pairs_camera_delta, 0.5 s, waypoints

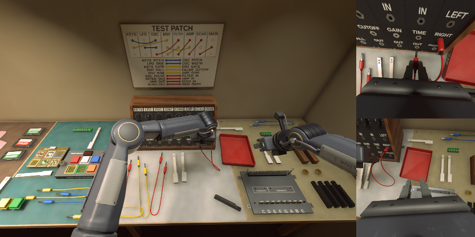R 342 113 667, -10 27 96, 98 -13 14, 24. L 113 135 827, 0 54 84, 100 -1 1, 12. Base. Head 0 42. Camera 745, 0 -74 -67

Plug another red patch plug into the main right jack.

R: position x=+0 y=+0 z=+0 | L: position x=+0 y=-5 z=+18 rotation rx=-0.6 ry=+0.0 rz=+0.0 grip=-12 | base forward=+0 left=+0 turn_left=+0.0 | head pan=-0.1 tilt=+0.0
